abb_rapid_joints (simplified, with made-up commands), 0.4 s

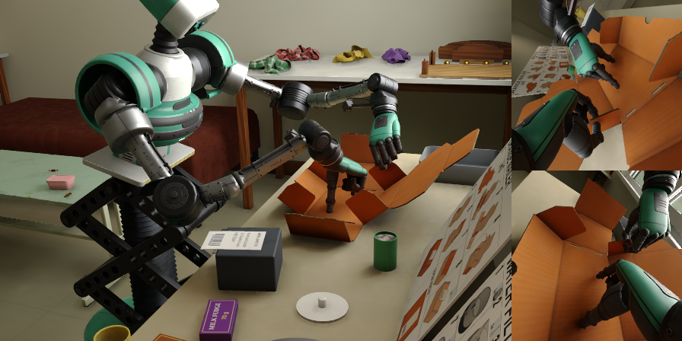R joints 56 20 -40 94 54 -77 -19, 566 -10 756, 1 1 -100, 47 88 1, 57, tips 14 -3 126, 16 92 127, 6 45 63, -10 43 56, -22 42 51. L joints 71 28 -42 76 79 -77 -69, 648 105 805, 30 -2 -95, 5 100 0, 0, tips 16 -37 106, 20 -51 108, 6 -44 65, -10 -40 58, -21 -40 53. Torso joints 138. Base. Camera 911 -1264 1311, -39 85 -34, 92 40 -6
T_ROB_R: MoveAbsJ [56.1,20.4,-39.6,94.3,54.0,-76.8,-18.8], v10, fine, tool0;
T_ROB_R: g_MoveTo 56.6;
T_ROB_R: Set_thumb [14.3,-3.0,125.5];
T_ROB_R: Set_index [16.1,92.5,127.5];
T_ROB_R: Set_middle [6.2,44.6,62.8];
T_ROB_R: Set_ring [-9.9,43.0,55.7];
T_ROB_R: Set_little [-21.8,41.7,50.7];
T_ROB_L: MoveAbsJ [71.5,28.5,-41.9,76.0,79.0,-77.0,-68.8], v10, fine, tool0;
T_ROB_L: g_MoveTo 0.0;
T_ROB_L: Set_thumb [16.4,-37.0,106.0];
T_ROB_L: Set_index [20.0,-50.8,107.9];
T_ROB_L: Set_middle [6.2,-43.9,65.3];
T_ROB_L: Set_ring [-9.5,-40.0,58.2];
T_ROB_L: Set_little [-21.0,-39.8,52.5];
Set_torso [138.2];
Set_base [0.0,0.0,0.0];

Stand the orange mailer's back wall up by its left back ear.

T_ROB_R: MoveAbsJ [55.6,20.5,-39.8,93.4,53.7,-76.3,-19.3], v20, fine, tool0;
T_ROB_R: g_MoveTo 41.9;
T_ROB_R: Set_thumb [14.5,4.7,127.2];
T_ROB_R: Set_index [14.9,88.8,128.3];
T_ROB_R: Set_middle [6.2,44.6,62.7];
T_ROB_R: Set_ring [-10.2,42.4,56.0];
T_ROB_R: Set_little [-21.1,40.8,51.4];
T_ROB_L: MoveAbsJ [62.2,35.4,-40.4,91.6,75.7,-69.7,-66.1], v200, fine, tool0;
T_ROB_L: Set_thumb [19.4,-46.0,102.0];
T_ROB_L: Set_index [20.9,-42.1,102.0];
T_ROB_L: Set_middle [6.2,-45.1,62.2];
T_ROB_L: Set_ring [-10.5,-41.7,56.1];
T_ROB_L: Set_little [-21.0,-40.8,51.6];
Set_torso [137.3];
Set_base [-0.1,0.0,0.0];
